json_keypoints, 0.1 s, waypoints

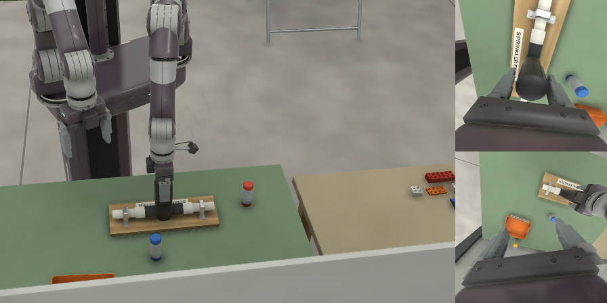R 376 -256 374, 0 0 -100, 0 100 0, 94. L 387 -47 120, -1 1 -100, 90 -43 -1, 63. Base. Camera 1490 -720 1353, -59 48 -64, 59 80 6
{"right": {"points": [376.5, -255.7, 493.7, 376.3, -312.6, 373.6, 376.3, -198.6, 373.7]}, "left": {"points": [387.6, -48.0, 239.8, 424.1, -64.8, 119.4, 349.3, -29.2, 120.2]}, "base": [0.0, 0.0, 0.000]}

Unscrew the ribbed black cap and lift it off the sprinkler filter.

{"right": {"points": [375.9, -255.2, 493.9, 375.8, -312.2, 373.9, 375.8, -198.2, 373.9]}, "left": {"points": [387.8, -47.9, 240.4, 404.6, -84.3, 119.9, 369.5, -9.4, 120.8]}, "base": [-0.3, 0.1, 0.000]}
